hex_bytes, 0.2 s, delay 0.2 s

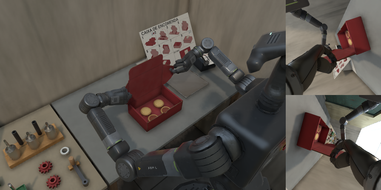R 160 808 1008, -89 43 13, -15 0 -99, 0, tips 15 41 122, 21 53 123, 8 57 124, -10 40 60, -21 40 55. L -97 808 813, 12 42 90, -99 0 13, 0, tips 15 -42 122, 21 -54 123, 9 -57 124, -10 -40 59, -21 -41 53. Base. Camera 1838, 0 71 71, 100 0 0

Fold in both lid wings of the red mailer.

800800800800800800FFF8008008008008008008008008008008008007FA8107EF7FD7F87F5800800800FF78008008008008008008037FD7F27F47F67F7800800800800800800
